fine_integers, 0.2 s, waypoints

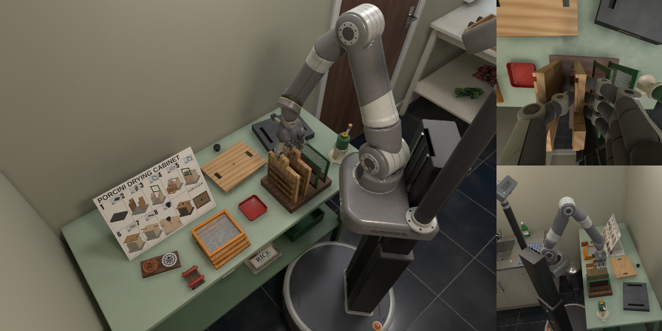R 347 -244 217, -3 -4 -100, -70 -71 5, 11, tips 0 -18 175, 30 16 178, 0 15 178, -30 15 178. Base. Camera 371 781 1357, 9 -63 -77, -99 -13 -1
34650,-24434,21673,28652,-11684,-283,1068,0,-1850,17521,3034,1569,17778,0,1548,17774,-3034,1532,17763,0,0,0

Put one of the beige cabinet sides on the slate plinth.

34657,-24443,22762,28655,-11680,-280,0,0,1712,15520,3034,-264,17040,0,-292,17033,-3034,-228,17031,3,0,-3
